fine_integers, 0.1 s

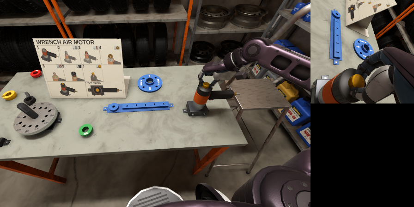R 457 -337 189, 0 0 -100, 75 66 0, 18, tips 13 21 104, 21 52 105, 7 51 105, -9 36 47, -18 35 42. Base. Camera 123 -24 581, 59 -17 -79, -28 -96 0
45653,-33693,18889,12870,28649,-57,1793,1316,2079,10408,2109,5156,10458,714,5110,10536,-853,3581,4686,-1827,3542,4246,0,0,0

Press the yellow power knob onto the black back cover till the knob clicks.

45667,-33694,19089,12866,28669,-67,252,1560,4870,9317,1809,3911,9971,478,3653,9813,-853,3566,4692,-1795,3543,4246,11,-20,-2
